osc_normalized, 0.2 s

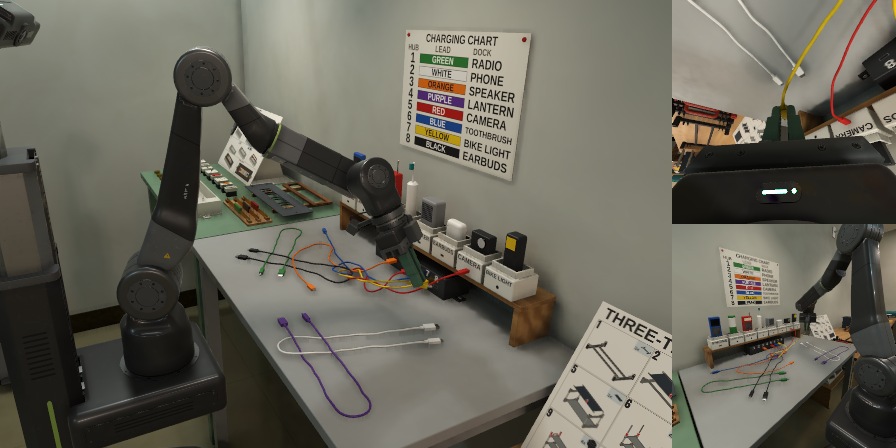R 532 -272 130, 30 -38 -88, 79 62 0, 9. Base. Camera -68 -1038 610, 44 82 -36, 88 -47 1

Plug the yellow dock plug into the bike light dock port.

[0.106, -0.132, 0.038, 0.006, 0.003, 0.396, 1.00, 0.000, 0.000, 0.000]
